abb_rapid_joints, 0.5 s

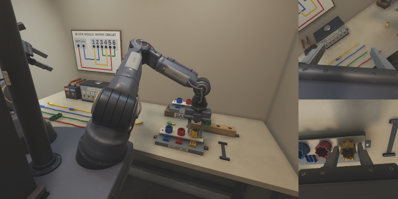R joints -10 69 -92 107 72 66 91, 336 -472 69, 0 1 -100, -13 -99 -1, 44. L joints -1 -41 -11 134 14 41 100, 313 239 368, 74 -37 -57, -63 -69 -37, 110. Torso joints 558. Base. Camera -327 -375 491, 91 17 -38, 19 -98 2
T_ROB_R: MoveAbsJ [-10.1,69.0,-91.9,107.1,71.8,66.0,90.6], vmax, fine, tool0;
T_ROB_R: g_MoveTo 43.9;
T_ROB_L: MoveAbsJ [-1.1,-41.0,-11.4,134.3,14.5,41.1,99.9], vmax, fine, tool0;
T_ROB_L: g_MoveTo 110.0;
Set_torso [557.5];
Set_base [0.0,0.0,0.0];

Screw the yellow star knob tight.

T_ROB_R: MoveAbsJ [-9.9,62.0,-85.9,107.0,65.3,59.0,33.0], vmax, fine, tool0;
T_ROB_L: MoveAbsJ [-1.1,-41.0,-11.5,134.4,14.5,40.9,99.8], vmax, fine, tool0;
Set_torso [558.6];
Set_base [0.0,-0.1,0.0];
